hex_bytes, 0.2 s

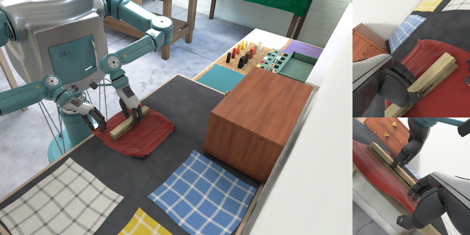R -265 682 683, 39 90 -21, 80 -44 -42, 50, tips 15 14 124, 22 79 125, 4 79 125. L -135 657 711, 0 100 0, -79 0 62, 19, tips 15 -28 124, 21 -62 126, 4 -61 126. Base. Camera 687, 4 67 74, 100 -6 0

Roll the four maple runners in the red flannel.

8008008008008008007AA8008008008008008008008008008037F2814800800800F55800800800800800800800800800800800800
